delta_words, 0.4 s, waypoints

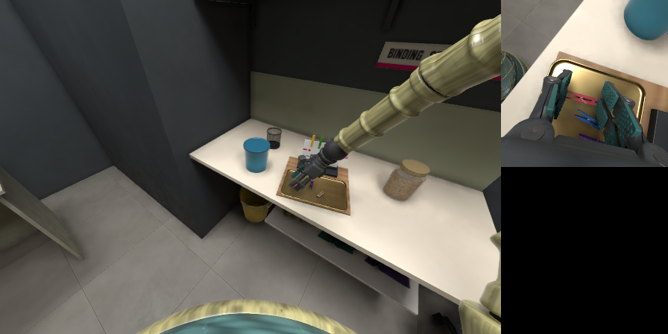R 208 568 585, -47 87 16, 33 1 94, 50. Camera 623, 0 64 77, 100 0 0

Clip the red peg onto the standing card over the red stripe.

R left 1 down 13 away 1 cw 1 tipleft 1 open 10
